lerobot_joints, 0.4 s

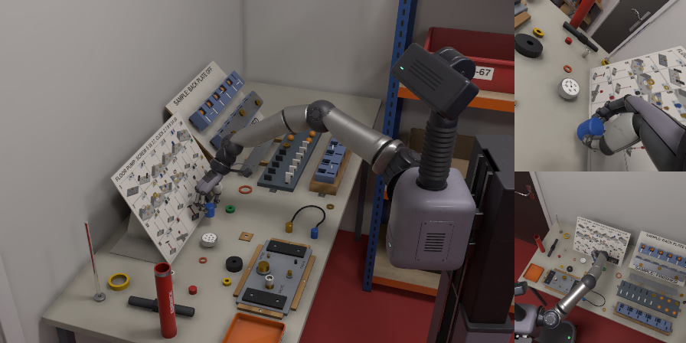R joints 114 41 17 59 6 -41 -79, 602 -330 69, 0 0 -100, 78 63 0, 25, tips 13 19 105, 20 55 106, 5 56 105, -9 36 47. Torso joints 702. Base. Camera 400 1149 1126, 3 -85 -53, -100 -4 0
{"j1.pos": 114.2, "j2.pos": 40.7, "j3.pos": 16.6, "j4.pos": 58.8, "j5.pos": 6.3, "j6.pos": -41.2, "j7.pos": -78.8, "grip.pos": 31, "thumb_x.pos": 12.8, "thumb_y.pos": 18.5, "thumb_z.pos": 104.5, "index_x.pos": 19.8, "index_y.pos": 55.3, "index_z.pos": 105.8, "middle_x.pos": 5.3, "middle_y.pos": 56.1, "middle_z.pos": 105.2, "ring_x.pos": -8.9, "ring_y.pos": 35.9, "ring_z.pos": 46.9, "t1.pos": 702.1, "forward.pos": 0.0, "left.pos": 0.0, "turn_left.pos": 0.0}

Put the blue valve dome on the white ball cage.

{"j1.pos": 118.0, "j2.pos": 42.1, "j3.pos": 17.5, "j4.pos": 66.4, "j5.pos": 3.5, "j6.pos": -43.0, "j7.pos": -84.4, "grip.pos": 12, "thumb_x.pos": 13.7, "thumb_y.pos": 29.0, "thumb_z.pos": 102.6, "index_x.pos": 19.0, "index_y.pos": 49.6, "index_z.pos": 104.5, "middle_x.pos": 5.1, "middle_y.pos": 52.4, "middle_z.pos": 104.4, "ring_x.pos": -9.1, "ring_y.pos": 36.1, "ring_z.pos": 46.7, "t1.pos": 702.1, "forward.pos": 0.1, "left.pos": 0.1, "turn_left.pos": 0.0}
